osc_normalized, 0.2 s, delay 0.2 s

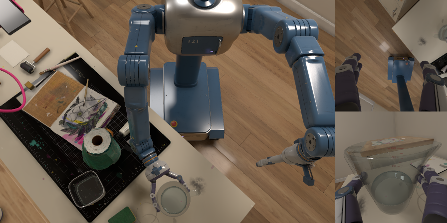R 746 -125 882, 84 50 -20, 50 -86 -6, 109, tips 0 -61 147, 12 66 148, -12 63 147. L 666 225 1082, 1 0 -100, 0 -100 0, 126, tips 0 75 145, 12 -74 147, -12 -74 147. Camera 831 -147 1896, -39 1 -92, 1 100 0

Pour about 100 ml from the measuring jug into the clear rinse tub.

[0.048, -0.258, 0.045, 0.147, -0.002, -0.284, -0.49, 0.000, 0.000, 0.000, 0.000, 0.000, 0.000, 0.000, 0.000, 0.000, 0.000, 0.000, 0.000, 0.000, 0.000, 0.000, -1.00, 0.000, 0.000, 0.000, 0.000, 0.000, 0.000, 0.000, 0.000, 0.000]
